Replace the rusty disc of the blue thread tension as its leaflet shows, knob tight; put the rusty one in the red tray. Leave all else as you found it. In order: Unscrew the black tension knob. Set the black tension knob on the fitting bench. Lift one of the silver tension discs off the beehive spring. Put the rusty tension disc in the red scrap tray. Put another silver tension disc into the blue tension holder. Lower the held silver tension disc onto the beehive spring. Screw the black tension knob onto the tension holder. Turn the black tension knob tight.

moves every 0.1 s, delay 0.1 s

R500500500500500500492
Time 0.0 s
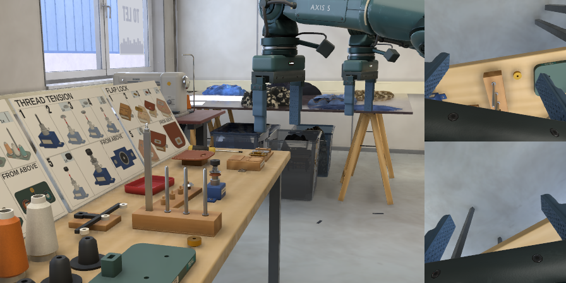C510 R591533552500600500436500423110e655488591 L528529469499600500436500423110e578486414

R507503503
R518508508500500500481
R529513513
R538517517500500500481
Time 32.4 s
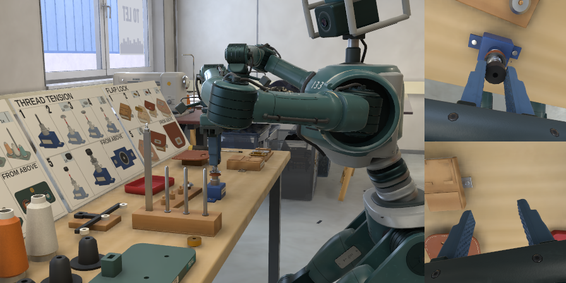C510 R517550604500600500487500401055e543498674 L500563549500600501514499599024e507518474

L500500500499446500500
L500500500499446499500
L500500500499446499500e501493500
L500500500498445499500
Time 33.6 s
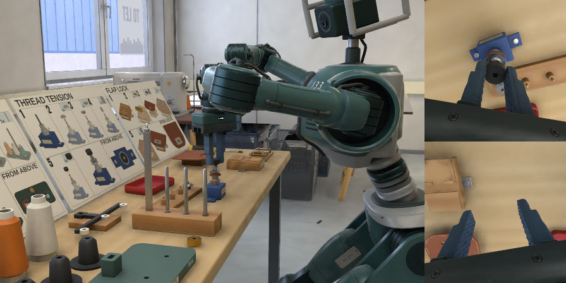C510 R517550604500600500487500401055e543498674 L499563549499600500429500429024e509511474

L501500500500444499500
L501500500500446499500
L501500500499446499500
L501500500499445500500e502490501
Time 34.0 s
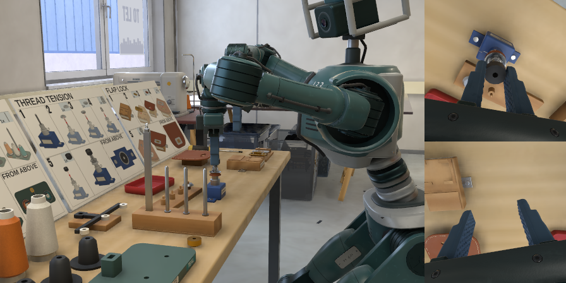C510 R517550604500600500487500401055e543498674 L499563549500600500506500400024e510507474

L501500500499446500500
L501500500499446500500
L501500500499447500500e503491501
L501500500499449499500
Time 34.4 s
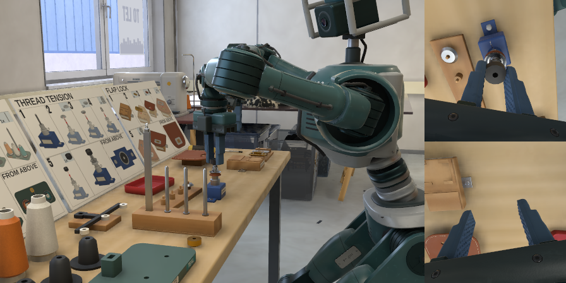C510 R517550604500600500487500401055e543498674 L499563549500600501578501437024e511504474

L501500500499461499500
L501500500499478499500
L501500500499492499511
hold
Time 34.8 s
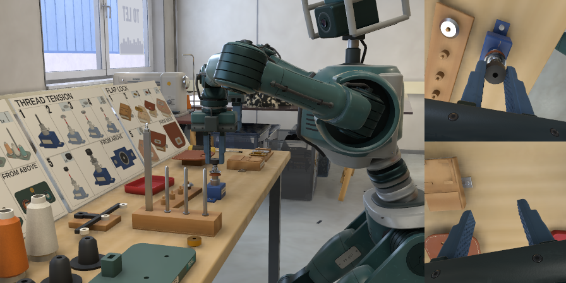C510 R517550604500600500487500401055e543498674 L499563549500600501598500480024e511501475

hold
L499500500500500500500
L499500500500512500500
L500500500500534500500e499502499
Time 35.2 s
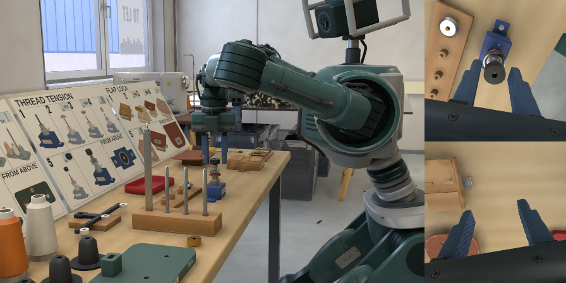C510 R517550604500600500487500401055e543498674 L500563549500600500598500478035e511501475

L500500500501549500500
L500500500501554500500
L500501500501555500500
L500500500500555500500e498506499
